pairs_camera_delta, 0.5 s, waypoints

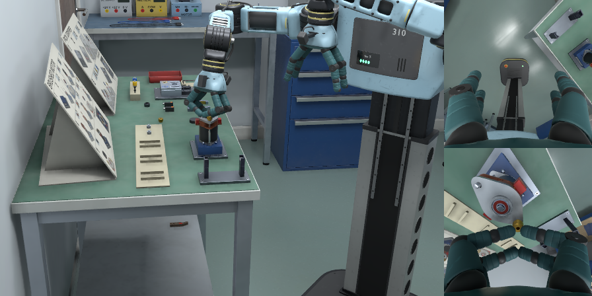R -46 -75 1546, -15 97 19, 84 23 -49, 5, tips 19 -11 108, 19 11 108, -19 7 108, -19 -6 108. L 223 -163 1356, -1 92 40, -80 -25 55, 112, tips 19 66 131, 19 -66 131, -19 -66 131, -19 66 131. Base. Camera 657, 2 -92 -40

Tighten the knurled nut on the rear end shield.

R: position x=-8 y=+1 z=+10 rotation rx=-0.9 ry=+28.0 rz=+12.5 grip=-5 thumb thumb_x=+0 thumb_y=+1 thumb_z=-1 index index_x=+0 index_y=-4 index_z=-1 middle middle_x=+0 middle_y=-2 middle_z=-1 ring ring_x=+0 ring_y=+2 ring_z=-1 | L: position x=-1 y=+0 z=+0 | base forward=+0 left=+0 turn_left=+0.0
